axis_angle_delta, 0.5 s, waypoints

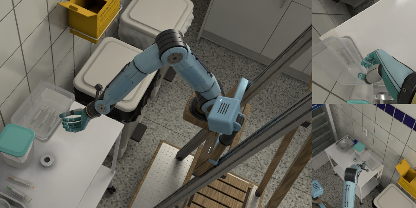R 754 285 967, 86 44 -25, -22 -12 -97, 26, tips 15 26 124, 21 67 125, 4 67 125, -13 68 121, -28 70 110. Camera 259 1006 2449, 10 -55 -83, -90 -40 16

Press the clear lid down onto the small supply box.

position: 1.0 0.0 0.7; rotation: 0.52 -0.85 0.02 0.4; gripper: 2.7; thumb: 0.0 0.0 0.0; index: 0.0 0.0 0.0; middle: -0.1 -0.1 0.0; little: 0.0 0.0 0.0
